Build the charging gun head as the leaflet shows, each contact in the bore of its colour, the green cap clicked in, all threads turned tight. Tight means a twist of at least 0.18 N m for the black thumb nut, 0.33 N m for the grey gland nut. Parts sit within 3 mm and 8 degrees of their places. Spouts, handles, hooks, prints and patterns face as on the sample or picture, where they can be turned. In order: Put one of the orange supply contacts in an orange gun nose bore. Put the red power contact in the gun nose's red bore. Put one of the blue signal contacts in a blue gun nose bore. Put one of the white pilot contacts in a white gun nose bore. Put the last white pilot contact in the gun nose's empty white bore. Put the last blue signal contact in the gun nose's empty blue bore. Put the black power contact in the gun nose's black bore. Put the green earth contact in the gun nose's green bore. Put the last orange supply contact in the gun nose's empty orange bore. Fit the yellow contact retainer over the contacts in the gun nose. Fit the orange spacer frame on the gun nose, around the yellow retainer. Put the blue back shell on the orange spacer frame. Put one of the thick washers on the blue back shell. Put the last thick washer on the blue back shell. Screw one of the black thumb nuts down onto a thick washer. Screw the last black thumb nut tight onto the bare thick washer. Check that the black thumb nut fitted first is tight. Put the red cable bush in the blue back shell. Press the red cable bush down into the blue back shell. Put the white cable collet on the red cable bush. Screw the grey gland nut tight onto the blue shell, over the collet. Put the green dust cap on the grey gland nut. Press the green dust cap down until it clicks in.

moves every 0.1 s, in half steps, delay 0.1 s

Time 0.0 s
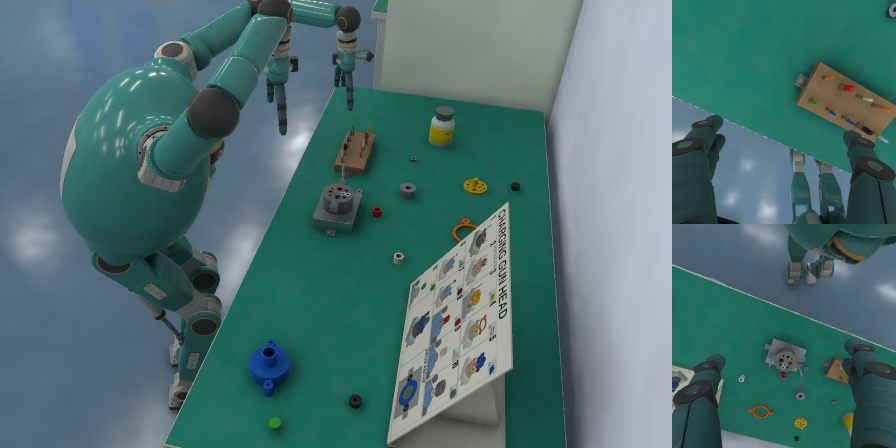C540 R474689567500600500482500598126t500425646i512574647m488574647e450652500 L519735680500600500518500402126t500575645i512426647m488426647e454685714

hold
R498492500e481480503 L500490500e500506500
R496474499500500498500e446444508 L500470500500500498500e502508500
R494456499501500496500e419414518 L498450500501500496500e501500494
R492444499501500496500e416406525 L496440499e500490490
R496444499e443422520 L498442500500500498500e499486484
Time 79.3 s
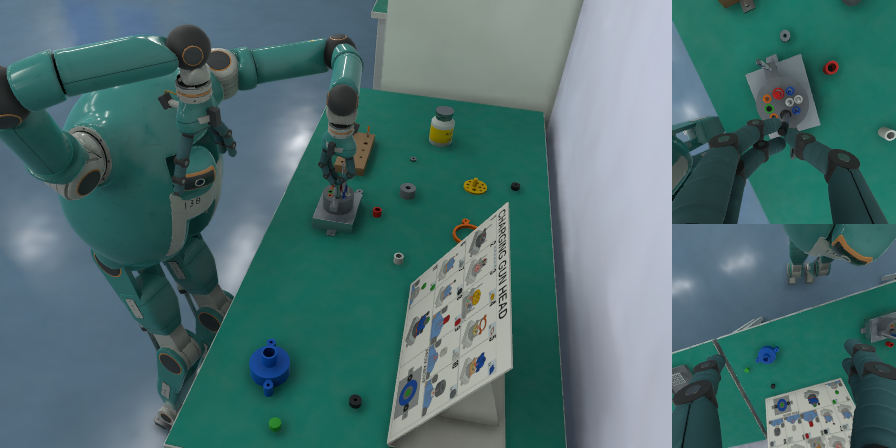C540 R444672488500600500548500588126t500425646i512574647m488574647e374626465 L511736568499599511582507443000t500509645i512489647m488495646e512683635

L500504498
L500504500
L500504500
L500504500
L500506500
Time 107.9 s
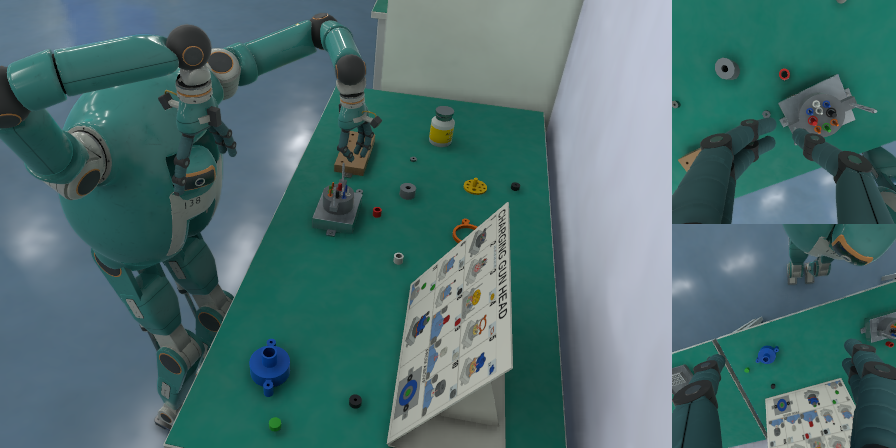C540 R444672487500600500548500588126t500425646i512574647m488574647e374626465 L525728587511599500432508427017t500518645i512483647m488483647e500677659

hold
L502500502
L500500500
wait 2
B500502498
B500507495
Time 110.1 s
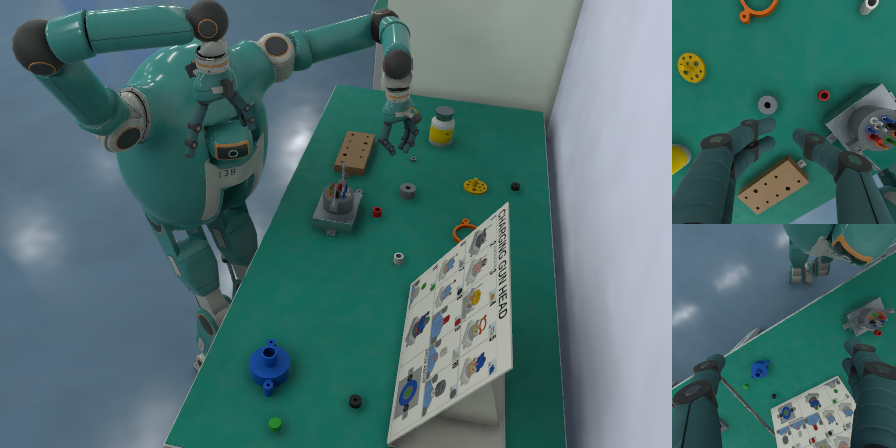C540 R449672517500600500569500573126t500425646i512574647m488574647e376626513 L554728593510599497415508448017t500518645i512483647m488483647e547677669

B500530476
B499527478
B499523481
B500520484
B500516488
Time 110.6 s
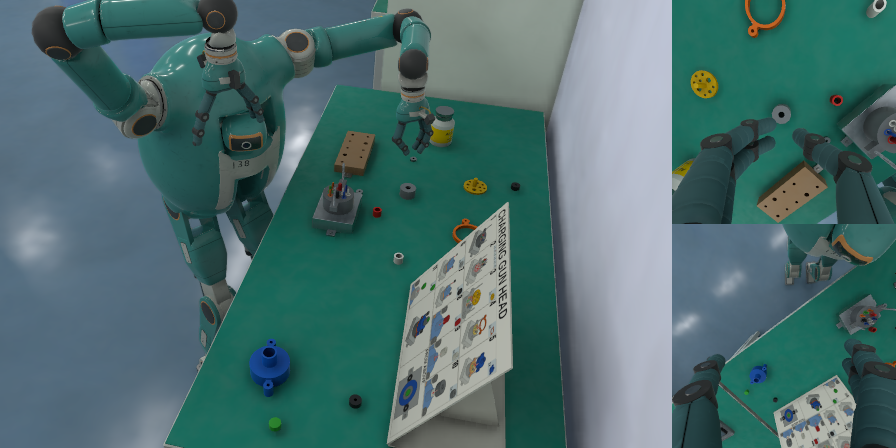C540 R451672526500600500574500567126t500425646i512574647m488574647e378626527 L562728593510599497411508455017t500518645i512483647m488483647e561677669

B500512491
B500507495
hold
hold
hold
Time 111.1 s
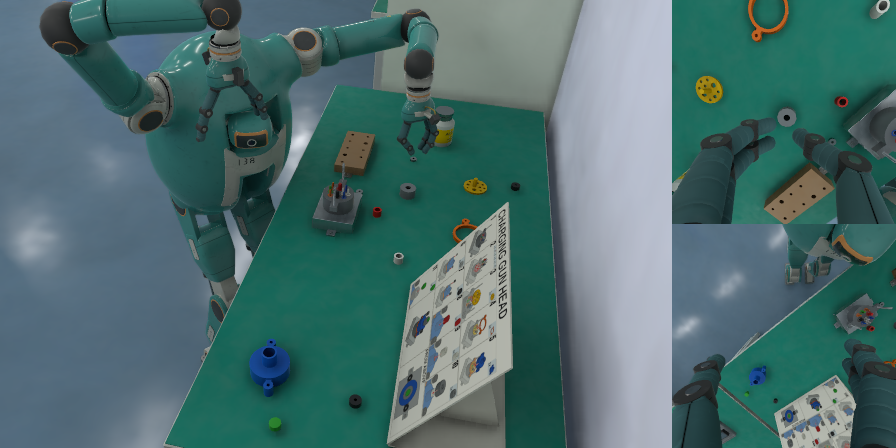C540 R452672528500600500575500566126t500425646i512574647m488574647e379626531 L564728593510599496410508457017t500518645i512483647m488483647e565677669

hold
hold
L513506504500502500500
L529512509500506500500
L552522518500510500500
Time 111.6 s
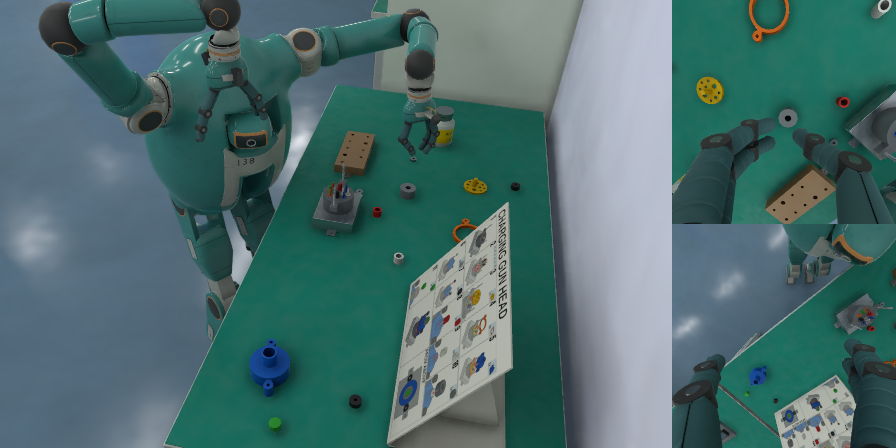C540 R452672527500600500575500566126t500425646i512574647m488574647e379626531 L567729594510599496409508458017t500518645i512483647m488483647e565677670

L573530524500514500500
L586536528500516500500
L590538531500516500500
L588542530502516500500
L588542528502518500500
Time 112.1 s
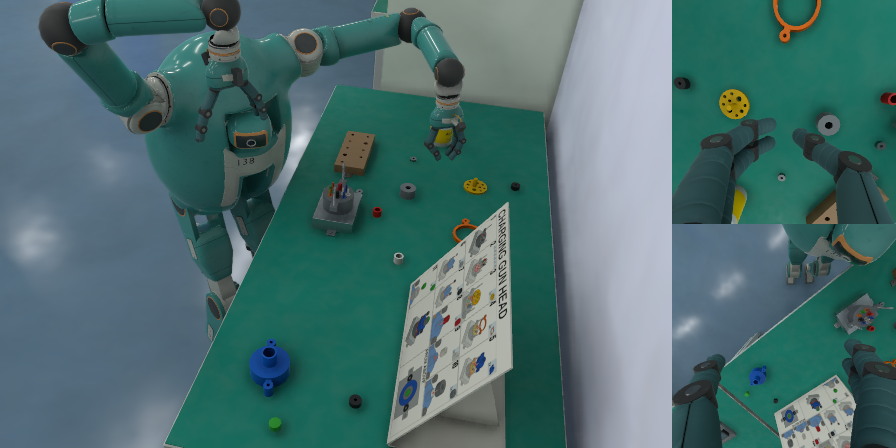C540 R452672528500600500575500566126t500425646i512574647m488574647e379626531 L589739602509600496404507472017t500518645i512483647m488483647e563680675

L588546528500518500500
L584546528500516498500
L573546524500514498500
L560544519500512498500
L538538513500508500500
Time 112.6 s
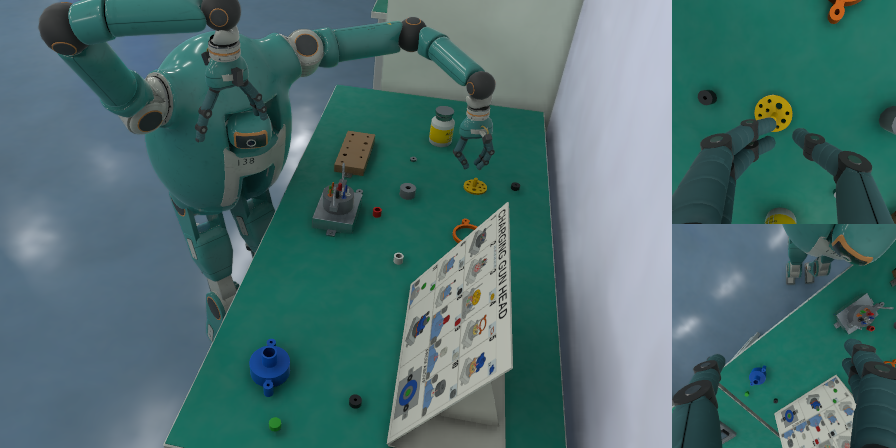C540 R453672528500600500575500566126t500425646i512574647m488574647e379626531 L610751608508600496401507486017t500518645i512483647m488483647e565686673

L519530508
L508516503
L502504500
hold
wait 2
L498506502
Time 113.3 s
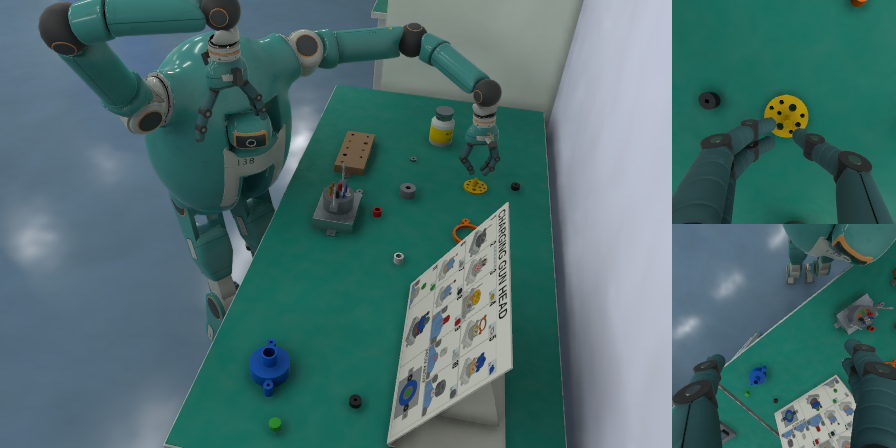C540 R452672528500600500575500566126t500425646i512574647m488574647e379626531 L613755610507600496401507487017t500518645i512483647m488483647e565689672

L495514505e497494508
L497524506500498498500
L500530502
L498528500500498500500
L500518500
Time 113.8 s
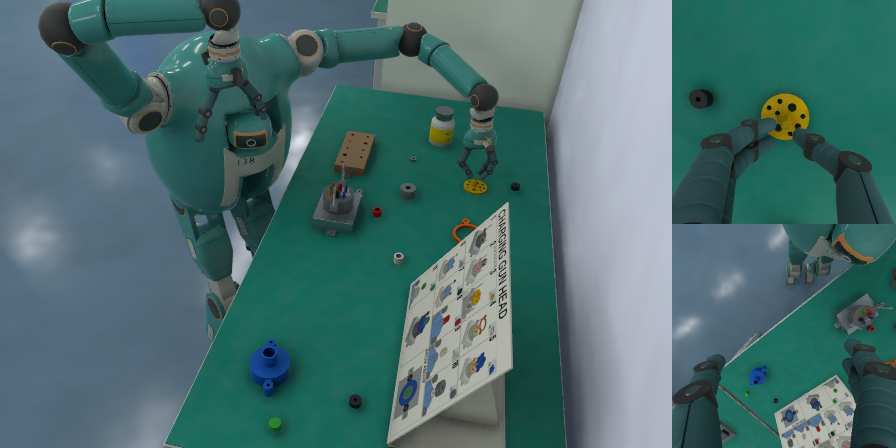C540 R452673528500600500575500566126t500425646i512574647m488574647e379626531 L612761610508600496401508486017t500518645i512483647m488483647e565690672

L500508500
hold
hold
Lt500497501i500504500m500505500
Lt500496501i500505500m500506500
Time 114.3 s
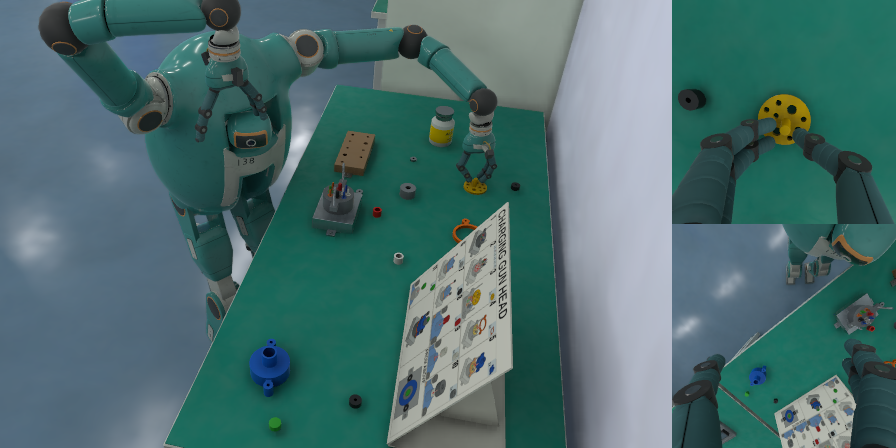C540 R452672528500600500575500566126t500425646i512574647m488574647e379626531 L612762610508600496401507486017t500518645i512484647m488484647e565690672

Lt500495500i500505500
Lt500494500i500505500m500506500
Lt500494500i500505500m500506500
Lt500494500i500506500m500506500
Lt500498499i500502499m500502499
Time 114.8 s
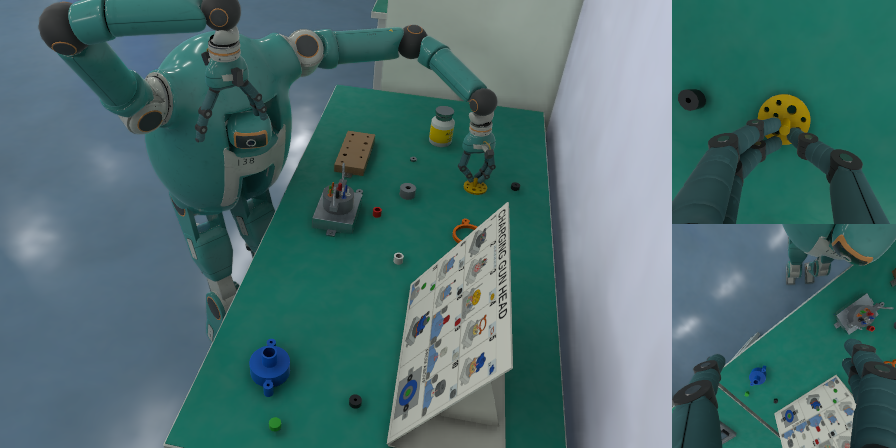C540 R452672528500600500575500566126t500425646i512574647m488574647e379626531 L612762610508600496401508486003t500511646i512489648m488492647e565690672

Lt500496497i500505497m500502498
Lt500493496i500508496m500504497
hold
Lt500493497
hold
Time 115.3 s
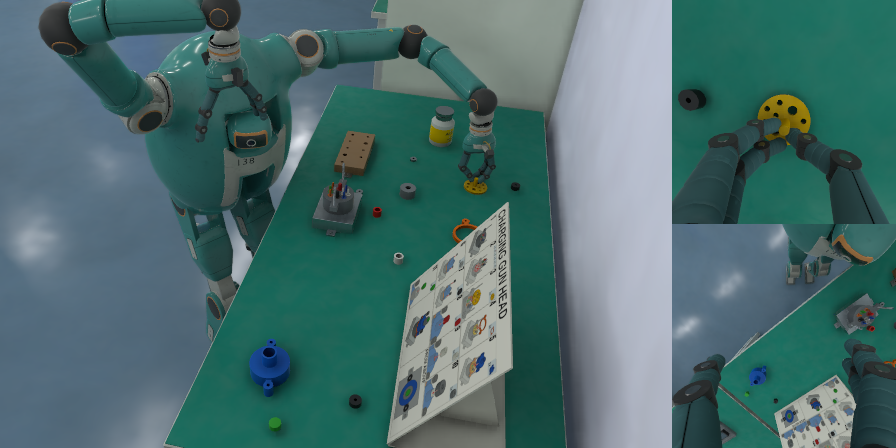C540 R452672528500600500575500566126t500425646i512574647m488574647e379626531 L612762610508600496401508486000t500510645i512489647m488497644e565690672

hold
L500486500
L500464500
L498434498
L491414496500498500500
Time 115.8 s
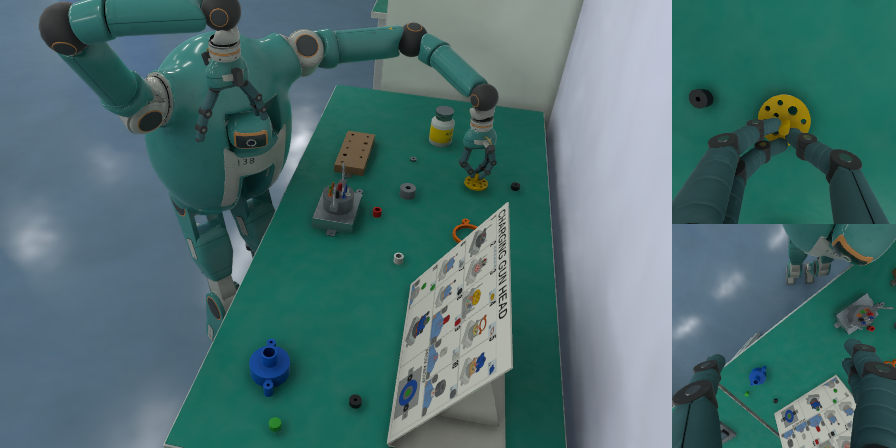C540 R453672528500600500575500566126t500425646i512574647m488574647e379626531 L612755610508600496401508486000t500510645i512489647m488497644e565687673

L464416487500496500500
L433432478500496500500
L412452472500496500500
L402462468
L399470465502496502500
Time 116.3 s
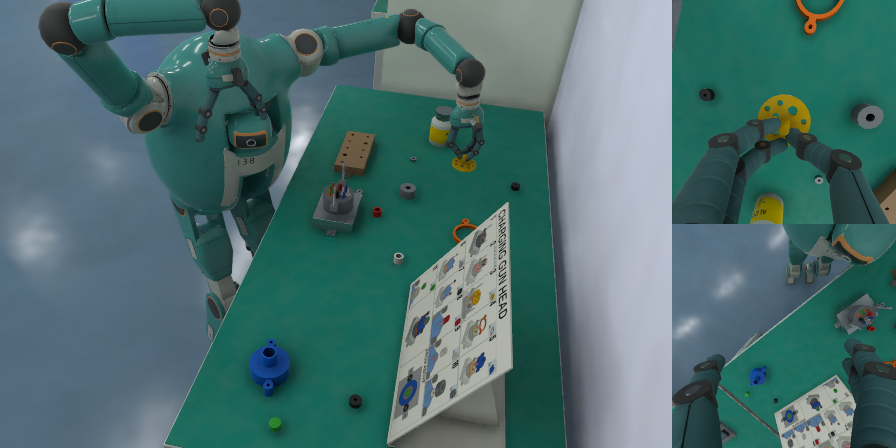C540 R452672528500600500575500566126t500425646i512574647m488574647e379626531 L591737603509599496402508482000t500510645i512489647m488497644e563679676

L399472465502496502500
L397474465500496502500e503486484
L396476467e506492477
L399476465500496500500e510498465
L397482465e515508454
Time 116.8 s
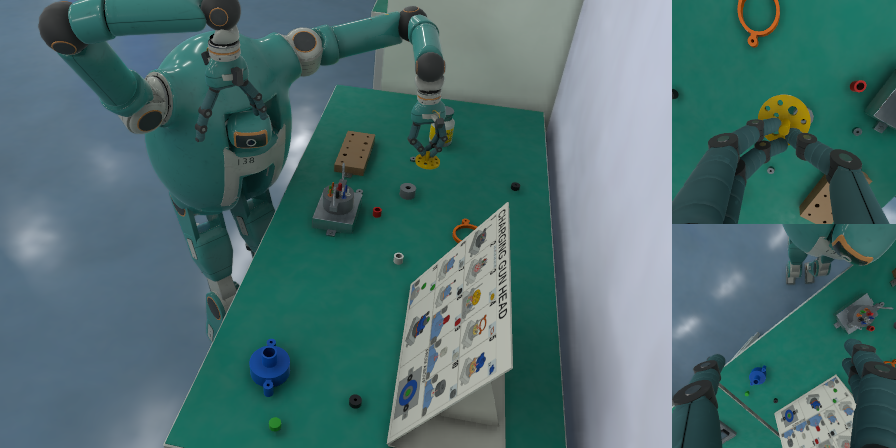C540 R452673528500600500575500566126t500425646i512574647m488574647e379626530 L563731594510599496403509478000t500510645i512489647m488497644e564678671

L399478465500496500500
L397482465500496502500
L397482465500496502500
L397486465500496502500
L397488465500496500500
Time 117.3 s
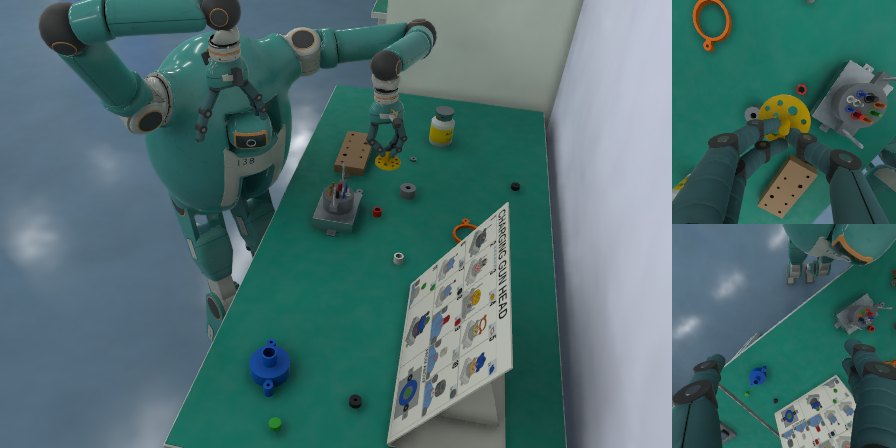C540 R453672528500600500575500566126t500425646i512574647m488574647e379626531 L535726584509599496403508475000t500510645i512489647m488497644e568680652

L397488465500496500500e495494393
L397494465500496500500e485474396
L402504468502496502500e478476398
L433532478500496502500
L466564488500496502500
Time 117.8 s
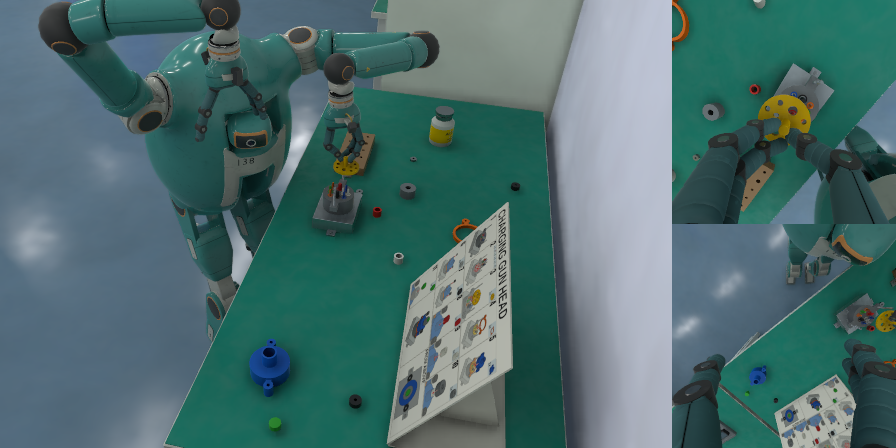C540 R452673527500600500575500566126t500425646i512574647m488574647e379626531 L512730576510599496404508472000t500510645i512489647m488497644e564678626

L489558496
L498538500t500494498i500509496
L500520500
hold
hold
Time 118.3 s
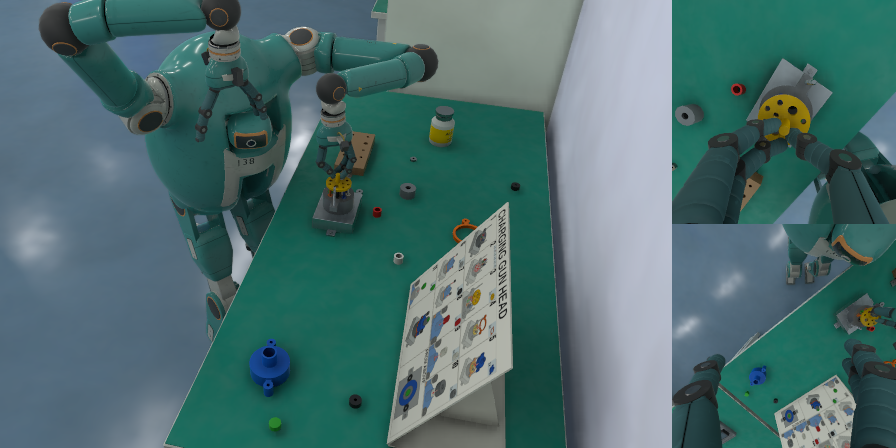C540 R452672528500600500575500566126t500425646i512574647m488574647e379626531 L511737576509599496405508471000t500510645i512489647m488497644e564683624

hold
hold
L500502500498496500500
L500504498496490499500
L498506498496488497500
L498508498496488497500
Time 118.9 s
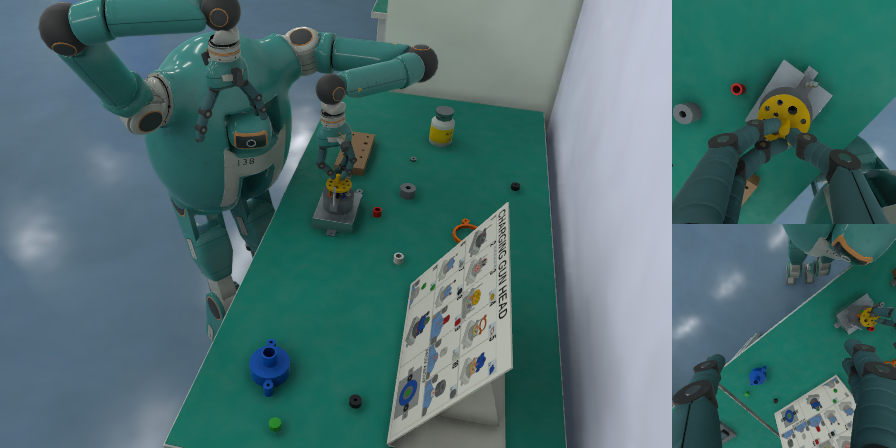C540 R453672528500600500575500566126t500425646i512574647m488574647e379626531 L511738576510599495406508466000t500510645i512489647m488497644e564684624

L498508498496492499500
L500506500
L500504500
L500504500
L500506500
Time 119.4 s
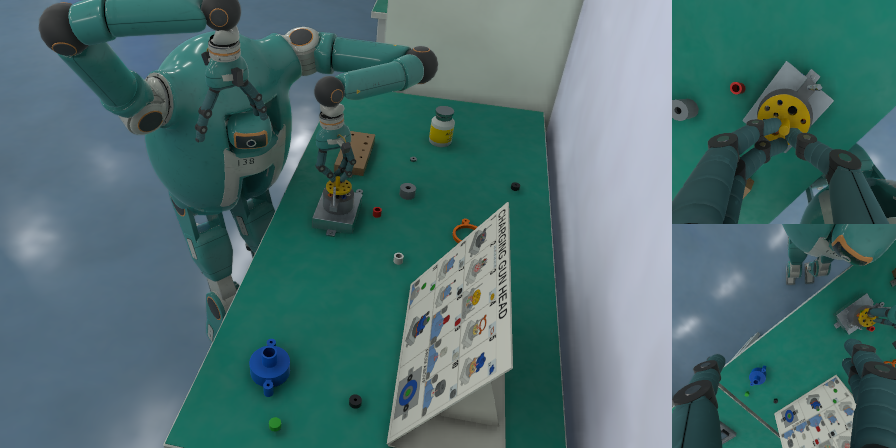C540 R453672528500600500575500566126t500425646i512574647m488574647e379626531 L511739575511599494408508462000t500510645i512489647m488497644e564685624

L500506500
L500506500
L500508500
L500510500
L500510500
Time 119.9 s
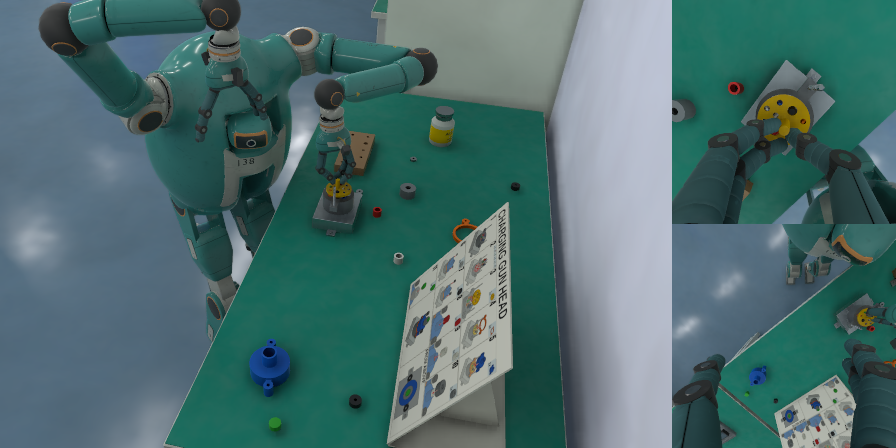C540 R452672528500600500575500566126t500425646i512574647m488574647e379626531 L511742575511599494408508462000t500510645i512489647m488497644e564686624

L500510500
L500510500
L500508502
L500504500
L500504500
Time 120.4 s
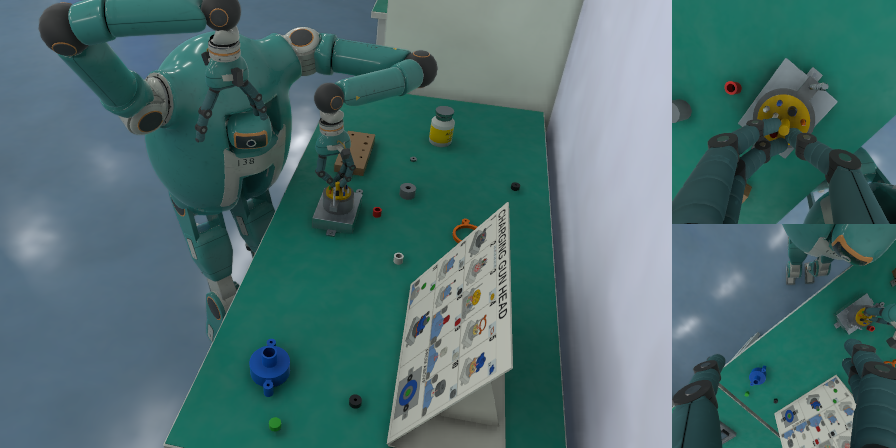C540 R453672528500600500575500566126t500425646i512574647m488574647e379626531 L511744575511599494408508462000t500510645i512489647m488497644e564688624

hold
L500500500
hold
hold
hold
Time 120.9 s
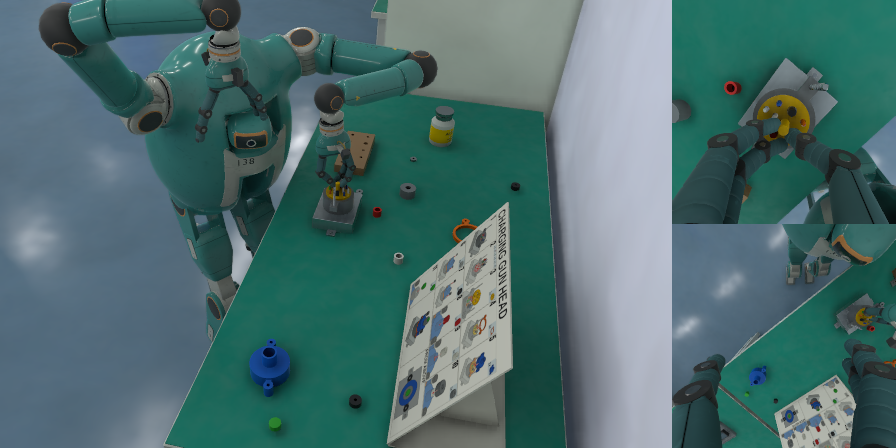C540 R452672528500600500575500566126t500425646i512574647m488574647e379626531 L511744575511599494408508462000t500509645i512489647m488497644e564688624

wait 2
Lt500496498
Lt500498499i500505498
Lt500501500i500499500
Lt500502500i500498500m500498500
Lt500503500i500497500m500496500
Lt500504500i500497500m500495500
Li500497500
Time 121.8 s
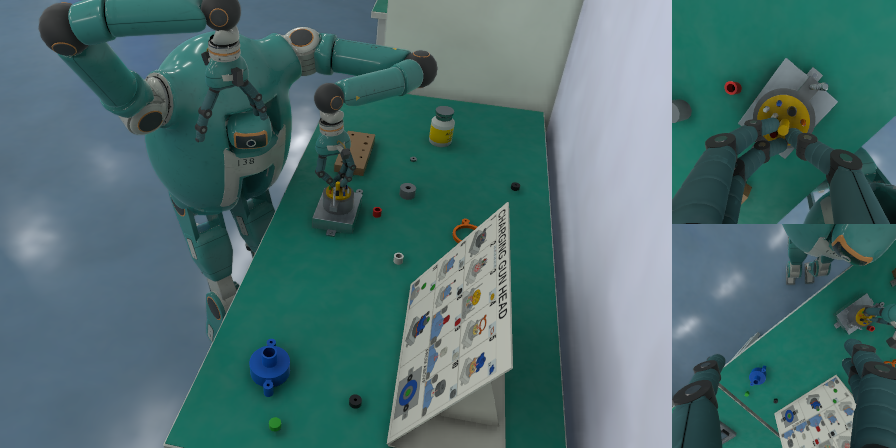C540 R452672528500600500575500566126t500425646i512574647m488574647e379626531 L511744575511599494408508462002t500510645i512486647m488495644e564688624

Lt500504501i500497500
Lt500505501
Li500501500
Lt500505502
Lt500506502
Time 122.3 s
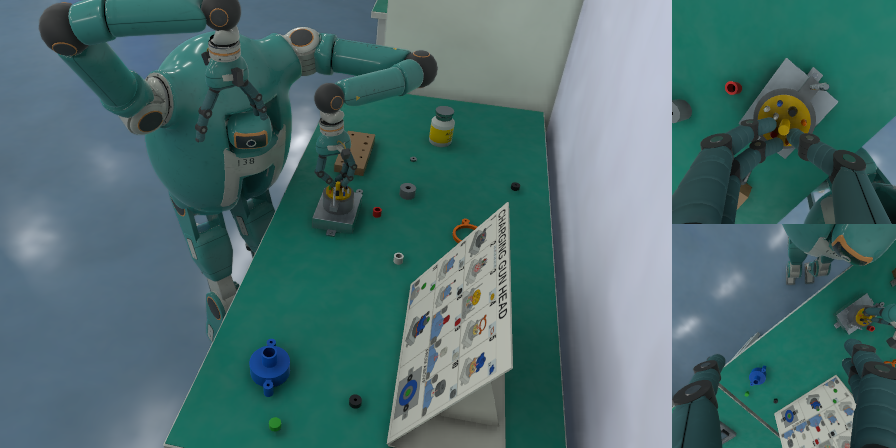C540 R453672528500600500575500566126t500425646i512574647m488574647e379626531 L511744575511599494408508462007t500512644i512484647m488492644e564688624

hold
Lt500506502
Lt500507502
L498490500t500507503
L498472500
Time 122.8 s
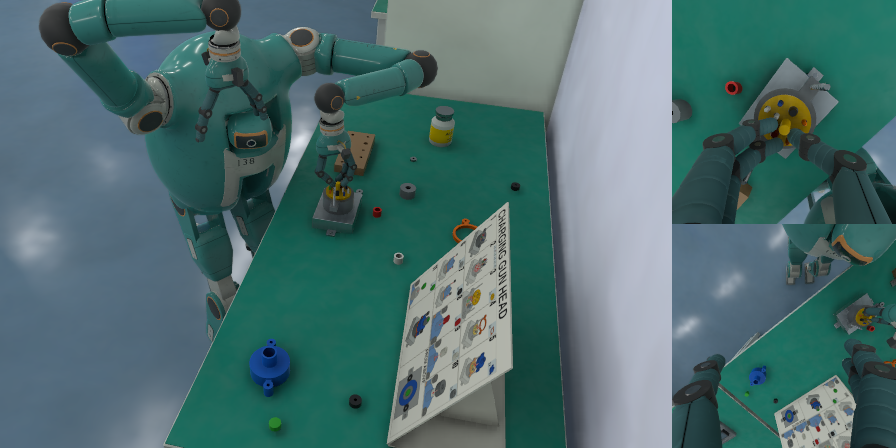C540 R453672528500600500575500566126t500425646i512574647m488574647e379626531 L511744576511599494408508462007t500513644i512485647m488492644e564687624

L507446495500502500500
L522424492502506500500t500499499m500496501
L551436487502510502500t500506499i500491500m500486502
L587474479502512502500t500514499i500483500m500477502
L607506473503514505500t500523500i500476500m500472502
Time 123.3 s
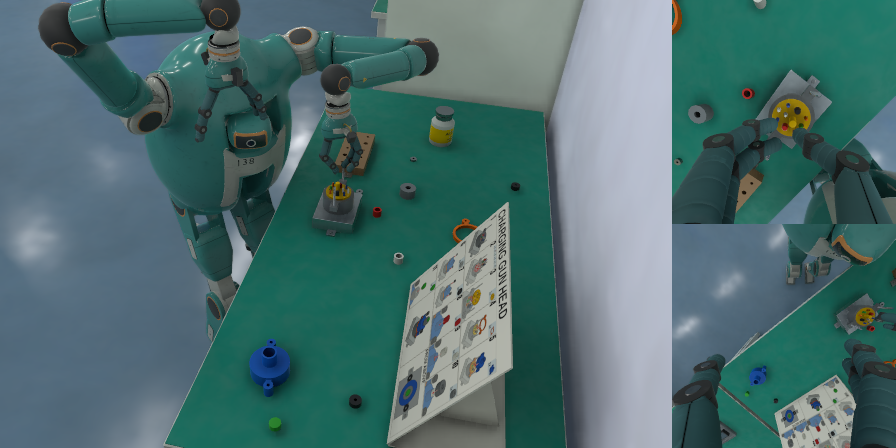C540 R452672528500600500575500566126t500425646i512574647m488574647e379626531 L519729573510599494406507467019t500520646i512482647m488486645e566680631

L611514470504514503500t500526500i500472500m500470501
L611516470502514502500t500526499i500473499m500472500
L611518471502514502500t500518499i500481499
L609520471502514502500
L607524471502514500500i500496500
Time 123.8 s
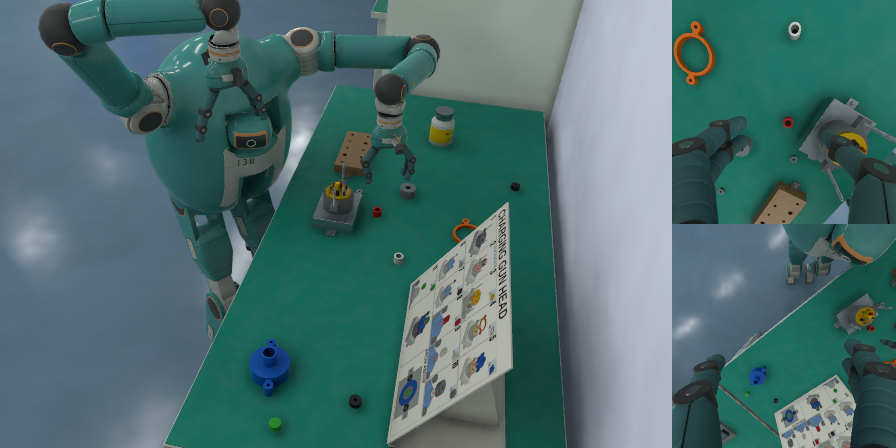C540 R452672528500600500575500566126t500425646i512574647m488574647e379626531 L549733566505600496402504480089t500554646i512447647m488448647e567684638

L607526471502514500500
L609526471502512500500e497508481
L607528471500512500500
L607532471500514500500
L603538472502514500500
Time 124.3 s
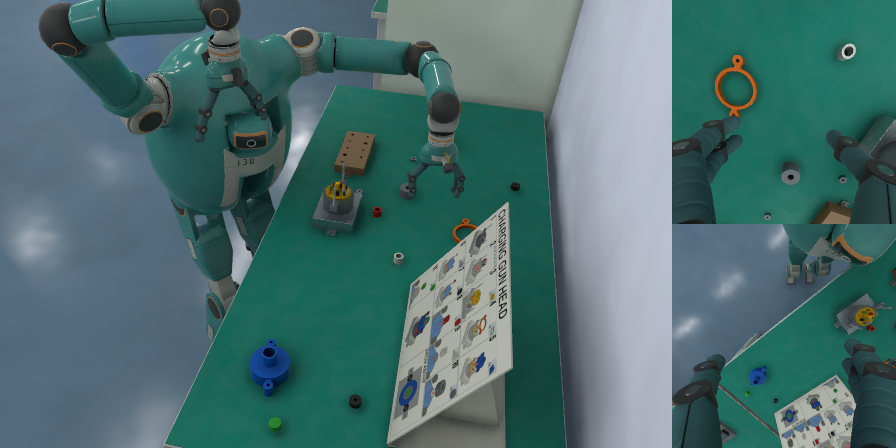C540 R452672528500600500575500566126t500425646i512574647m488574647e379626531 L578740558503600497400503491093t500556645i512445647m488446647e566688632

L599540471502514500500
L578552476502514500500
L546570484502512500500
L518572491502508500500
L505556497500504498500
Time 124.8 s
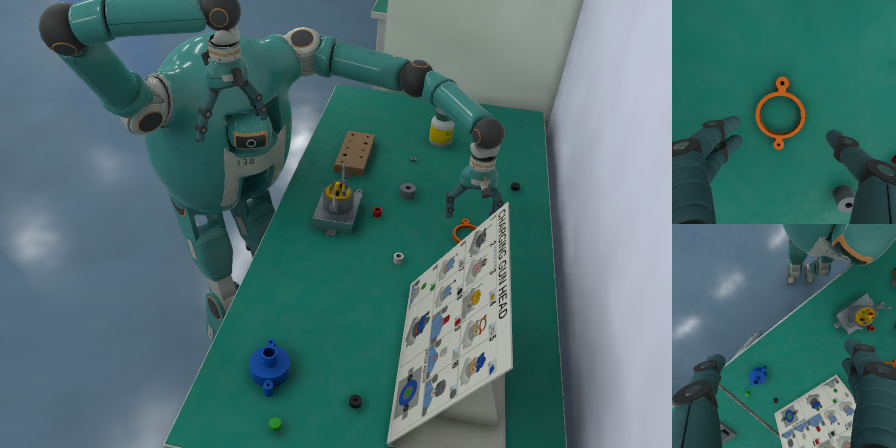C540 R453673527500600500575500566126t500425646i512574647m488574647e379626530 L598755553500600500400500503093t500556645i512445647m488446647e562696617

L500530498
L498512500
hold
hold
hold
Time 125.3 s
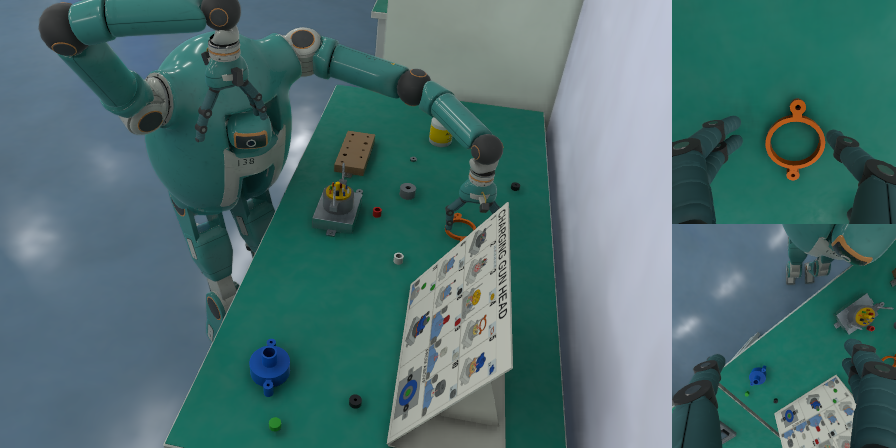C540 R452672528500600500575500566126t500425646i512574647m488574647e379626531 L598761553501600500400501504093t500556645i512445647m488446647e561698618

hold
L496508509
L490516521500498500500
L492524521e511504530
L495526515500498500500e507504520
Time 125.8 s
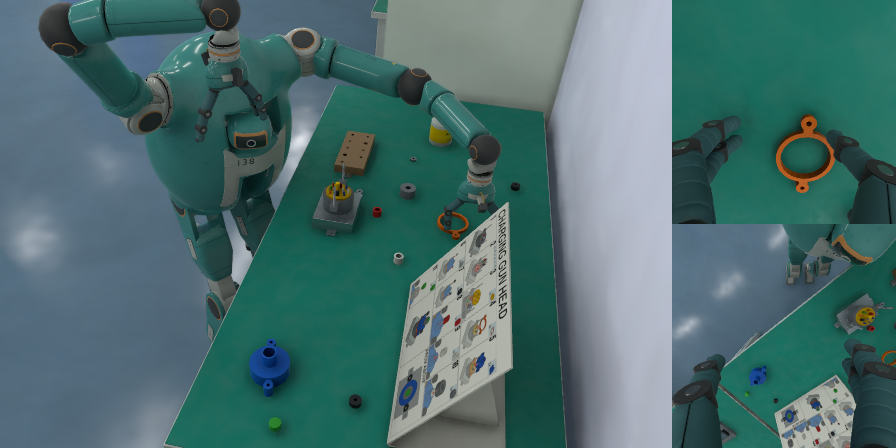C540 R453673528500600500575500566126t500425646i512574647m488574647e379626530 L597764556502600500400502503093t500556645i512445647m488446647e563699622

L495520505e501508508
L498512502
hold
hold
hold
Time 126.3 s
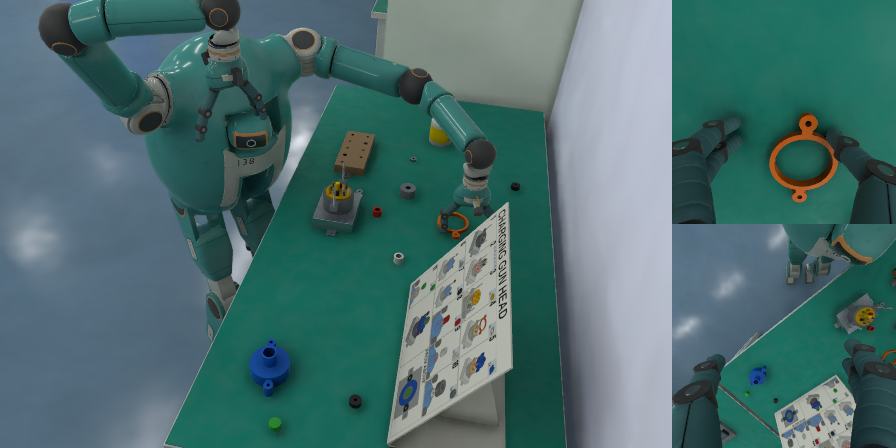C540 R452672528500600500575500566126t500425646i512574647m488574647e379626530 L597767557502600500400502503093t500556645i512445647m488446647e563700623

L502490500
L502478500
L500462500
L500454500
L500458500
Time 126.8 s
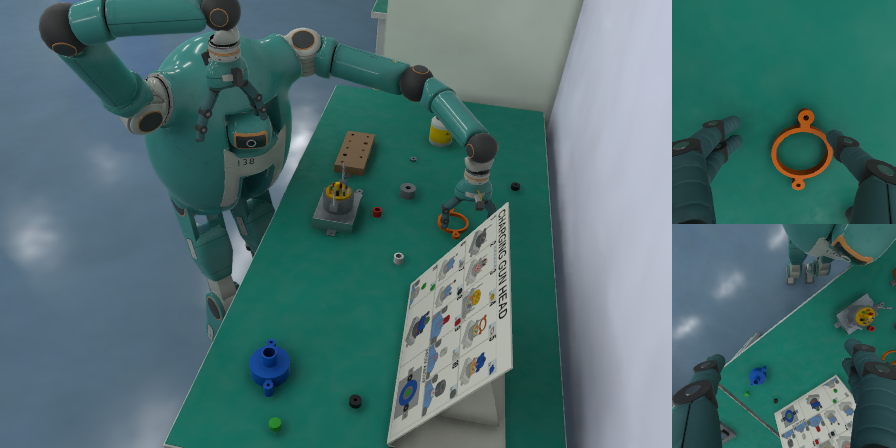C540 R452672528500600500575500566126t500425646i512574647m488574647e379626531 L597758557502600500400502503093t500556645i512445647m488446647e564696624

L500472500
L500486500
hold
hold
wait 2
L500484500
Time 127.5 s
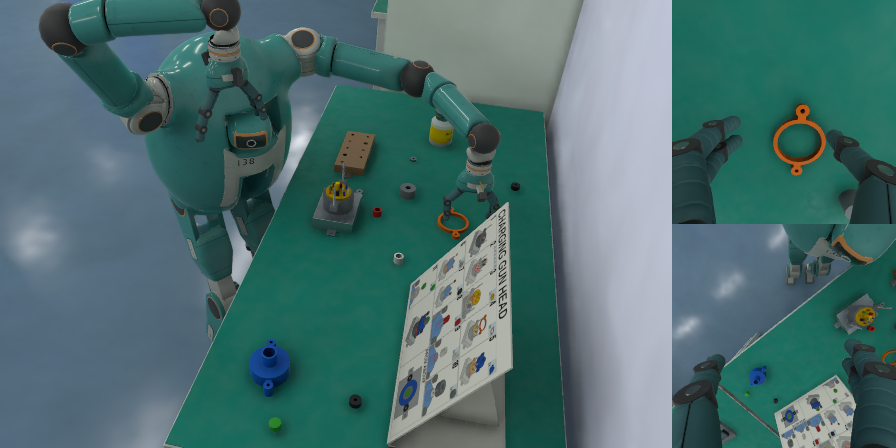C540 R453673528500600500575500566126t500425646i512574647m488574647e379626531 L597756557501600500400501503093t500556645i512445647m488446647e564695624

L497470504
L485468526
L471484546
L471518548e513498561
L477548536500498502500
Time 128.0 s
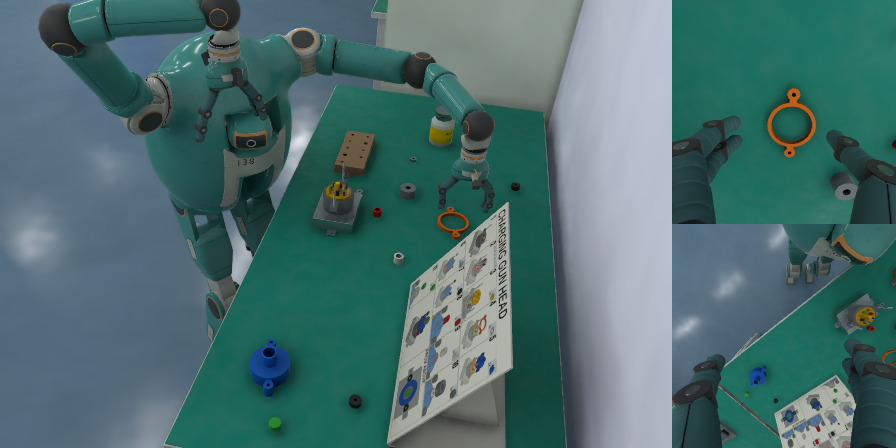C540 R452672528500600500575500566126t500425646i512574647m488574647e379626531 L592752564502600500400502503093t500556645i512445647m488446647e567692634

L488554520
L495540507
L500520500
hold
L500500500
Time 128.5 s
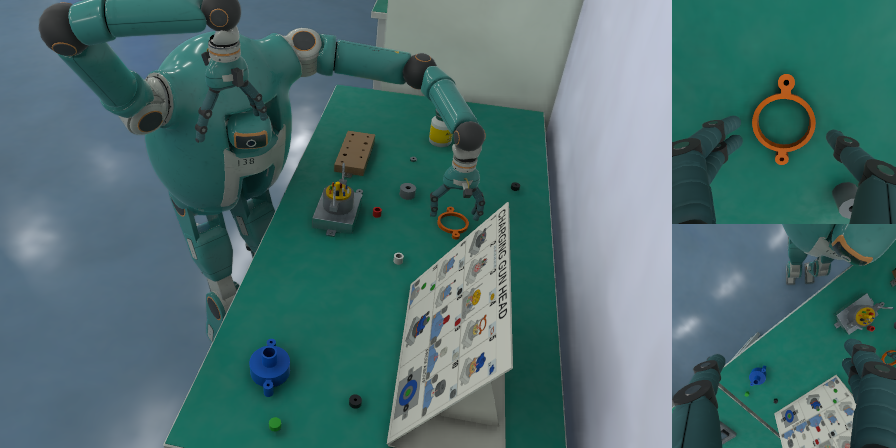C540 R452672528500600500575500566126t500425646i512574647m488574647e379626531 L591761567501600500400501502093t500556645i512445647m488446647e567696637

hold
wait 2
L500510500
L500522500
L498526500
L498522500
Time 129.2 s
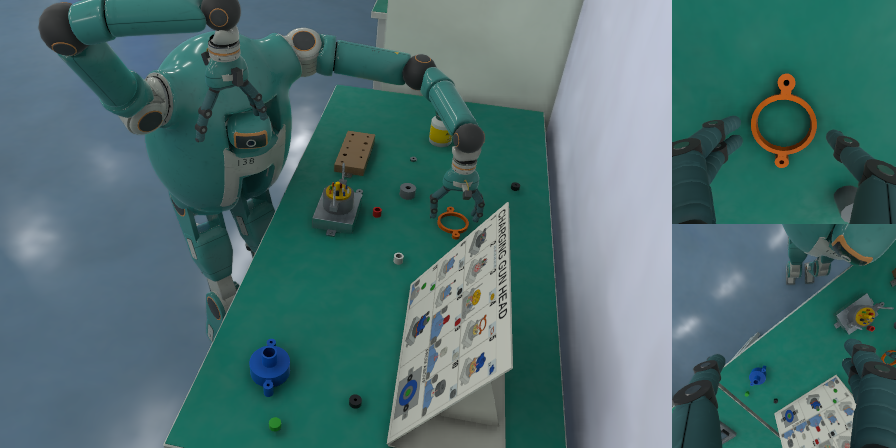C540 R452673528500600500575500566126t500425646i512574647m488574647e379626531 L590764567501600500400501502093t500556645i512445647m488446647e567698637

L500516500
L500512498
hold
hold
hold
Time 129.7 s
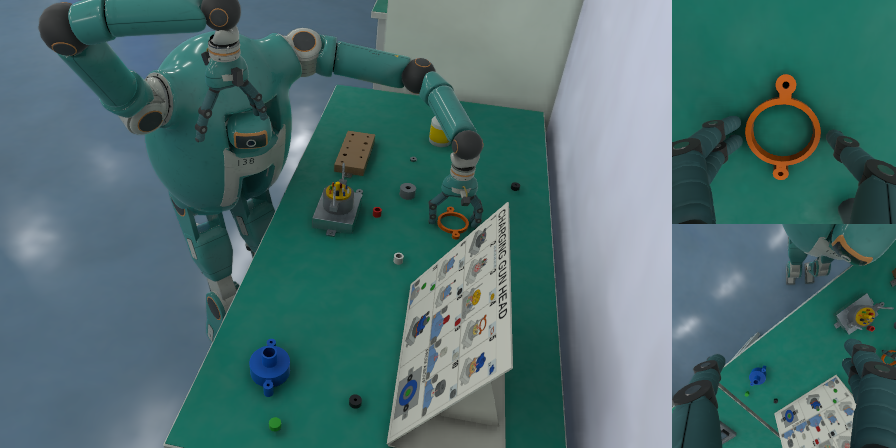C540 R452672528500600500575500566126t500425646i512574647m488574647e379626531 L590767567501600500400501502093t500556645i512445647m488446646e567699637

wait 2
L500502500t500492500i500505500m500505500
hold
Li500505500m500505500
L500502502t500498500i500505500m500506500
Li500505500m500506500
Li500505500
Lt500498500i500506500m500506500
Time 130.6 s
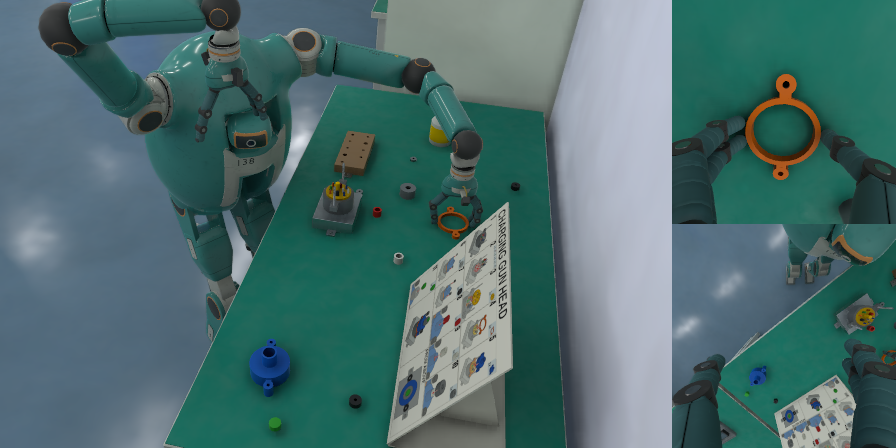C540 R452673528500600500575500566126t500425646i512574647m488574647e379626531 L590767567502600500400502502078t500549645i512453646m488454646e567699637

Lt500497500i500506500m500506500
Li500506500
L500504500t500501500i500501500m500500501
Lt500497500i500502500m500503500
Lt500493500i500505500m500505500
L500502500t500490500i500507500m500507500
hold
Lt500490500i500508500m500509500
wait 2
L500494500i500508500
L498486500
